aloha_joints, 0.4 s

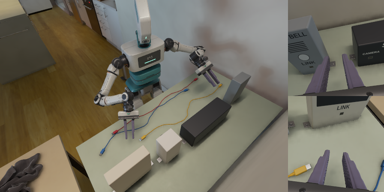R joints 37 49 -23 115 -156 99 47, 561 -408 88, 61 -36 -71, -41 -91 10, 31. L joints 50 59 -37 129 -148 89 54, 557 319 168, 82 17 -54, 15 -99 -7, 31. Torso joints 369. Base. Camera 1036 -492 964, -62 28 -74, 49 87 -8
[0.866, 1.036, -0.651, 2.258, -2.586, 1.548, 0.951, 0.24, 0.638, 0.853, -0.396, 2.009, -2.720, 1.724, 0.816, 0.24, 0.369, 0.000, 0.000, 0.000]

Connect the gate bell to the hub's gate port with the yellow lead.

[0.958, 0.976, -0.794, 2.176, -2.679, 1.773, 1.169, 0.24, 0.824, 0.777, -0.625, 1.936, -2.785, 1.864, 1.046, 0.24, 0.369, 0.000, 0.000, 0.000]
